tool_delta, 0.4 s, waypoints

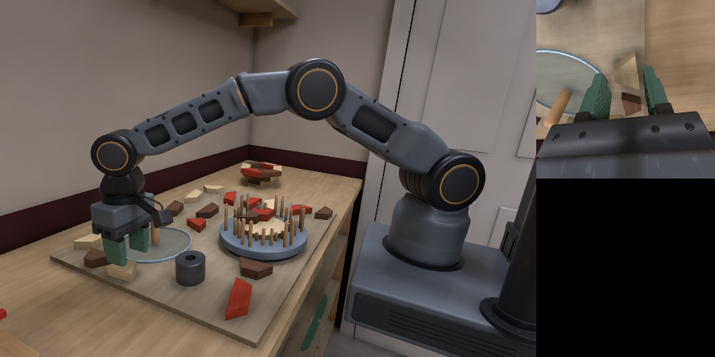R -241 306 499, 0 100 0, -35 0 -94, 43. Base. Camera 373, 2 29 96, 100 -7 0

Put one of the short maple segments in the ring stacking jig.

R501498526500499500500 B500500500
